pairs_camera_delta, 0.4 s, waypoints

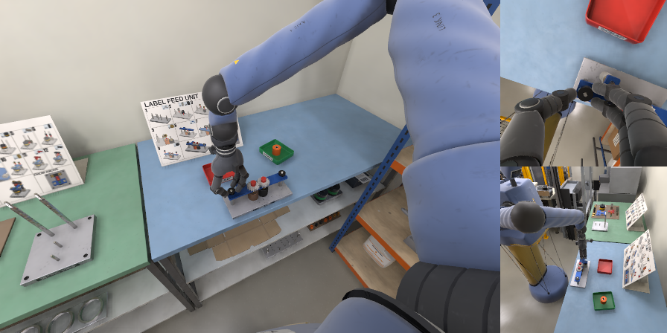R -72 82 726, 0 72 69, 74 -47 49, 25, tips 0 -24 176, 15 24 177, -15 24 178. Base. Camera 673, 0 -72 -70

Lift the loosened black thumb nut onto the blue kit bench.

position x=-1 y=-1 z=+1 rotation rx=+0.3 ry=+32.1 rz=+30.9 grip=+9 thumb thumb_x=+0 thumb_y=-6 thumb_z=+0 index index_x=+0 index_y=+4 index_z=+1 middle middle_x=+0 middle_y=+4 middle_z=+1 | base forward=+0 left=+0 turn_left=+0.0
